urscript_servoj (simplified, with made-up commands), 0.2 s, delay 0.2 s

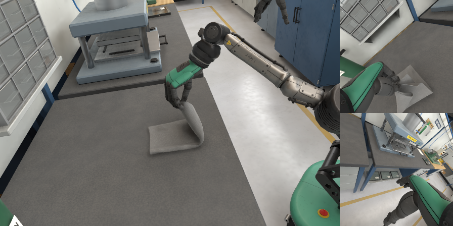R joints 104 19 -79 113 -116 101 -91, 427 48 380, 0 0 -100, 100 0 0, 96, tips 15 -12 123, 21 106 124, 4 106 125, -13 107 122, -28 104 102. L joints 8 63 21 103 37 -87 41, 465 571 293, 3 4 -100, -71 -70 -5, 0, tips 14 -40 125, 21 -52 126, 3 -50 125, -12 -47 121, -28 -49 110. Torso joints 255. Camera 15 1053 706, 60 -57 -56, -75 -65 -14
right: servoj([1.8126, 0.3398, -1.3828, 1.9747, -2.0209, 1.7554, -1.5953])
right: rq_move(0)
right: set_thumb([0.015, -0.012, 0.123])
right: set_index([0.021, 0.106, 0.124])
right: set_middle([0.004, 0.106, 0.125])
right: set_ring([-0.013, 0.107, 0.122])
right: set_little([-0.028, 0.104, 0.102])
left: servoj([0.1477, 1.0911, 0.3641, 1.7935, 0.6468, -1.5231, 0.7147])
left: rq_move(255)
left: set_thumb([0.014, -0.040, 0.125])
left: set_index([0.021, -0.052, 0.126])
left: set_middle([0.003, -0.050, 0.125])
left: set_ring([-0.012, -0.047, 0.121])
left: set_little([-0.028, -0.049, 0.110])
set_torso([0.255])

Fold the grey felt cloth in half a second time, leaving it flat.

left: servoj([0.1410, 1.0874, 0.3712, 1.7992, 0.6434, -1.5224, 0.7147])
left: set_thumb([0.017, -0.060, 0.117])
left: set_index([0.020, -0.039, 0.121])
left: set_middle([0.004, -0.045, 0.122])
left: set_ring([-0.012, -0.048, 0.122])
